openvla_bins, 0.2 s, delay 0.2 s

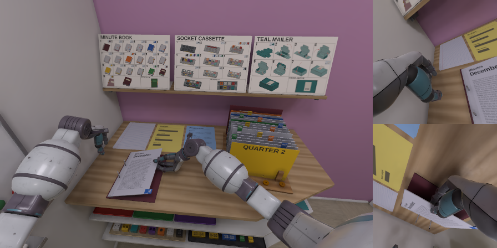R -157 208 899, -98 6 17, 14 84 53, 0, tips 21 48 153, 34 67 155, 9 68 154. L -430 117 861, -1 80 61, 25 59 -77, 52, tips 21 -22 153, 30 -94 154, 6 -95 154. Base. Head -26 34. Camera 735, 0 -83 -56

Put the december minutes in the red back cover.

131 131 129 125 143 106 6 128 126 128 128 130 128 128 130 128 128 128 128 128 128 128 111 128 128 128 128 128 128 128 128 128 128 128 128 128 128
